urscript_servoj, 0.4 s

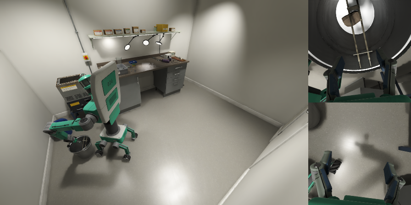R joints 104 19 17 110 36 22 -72, 449 -260 397, 24 9 -97, 34 -94 0, 107. L joints 87 11 18 82 13 -8 65, 457 191 292, 0 -34 -94, 100 -1 1, 72. Torso joints 15. Base. Camera -727 871 1665, 12 -78 -61, -99 -15 0
servoj([1.8225, 0.3314, 0.3013, 1.9166, 0.6292, 0.3809, -1.2548]) # right
rq_move(21) # right
servoj([1.5124, 0.1977, 0.3185, 1.4336, 0.2278, -0.1459, 1.1313]) # left
rq_move(97) # left
set_torso([0.015])
set_base([0.000, 0.000, 0.0000])

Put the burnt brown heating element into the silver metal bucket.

servoj([1.7046, 0.2056, 0.2791, 1.6190, 0.2523, -0.1510, 1.1558]) # left
